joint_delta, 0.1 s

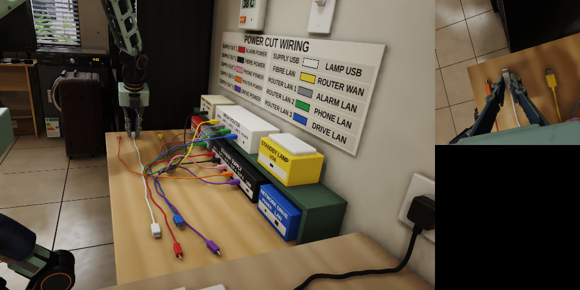R joints -22 45 22 104 -2 21 -50, 410 401 766, 0 32 -95, 100 -2 0, 15. Torso joints 289. Camera 307 -653 1129, 36 86 -36, 93 -36 8

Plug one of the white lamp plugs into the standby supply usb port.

R502481503505504512506485
